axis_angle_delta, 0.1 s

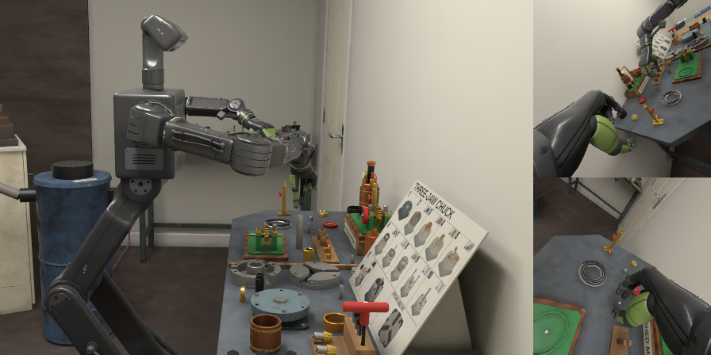R 459 -16 107, 0 -1 -100, 26 97 -1, 25, tips 15 26 125, 24 67 125, 7 66 126, -10 40 66, -22 39 60. L 366 334 205, 27 -31 -91, -61 68 -41, 35, tips 15 -13 125, 15 -81 126, 6 -43 74, -10 -40 66, -21 -39 60. Base. Camera 305 -1729 546, 3 98 -21, 100 -3 3

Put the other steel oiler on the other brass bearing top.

right position: 2.0 4.8 -1.2; rotation: 0.49 -0.84 -0.22 0.4; gripper: 2.5; thumb: 0.0 0.0 0.0; index: 0.0 0.0 0.0; middle: 0.0 0.0 0.0; ring: 0.0 0.0 0.0; little: 0.1 0.0 0.0
left position: 0.0 0.0 0.0; rotation: 0.00 -0.98 -0.20 0.1; gripper: 3.4; thumb: 0.0 0.0 0.0; index: 0.0 0.0 0.0; middle: 0.0 0.0 0.0; ring: 0.0 0.0 0.0; little: 0.0 0.0 0.0
base: 0.0 0.0 0.0
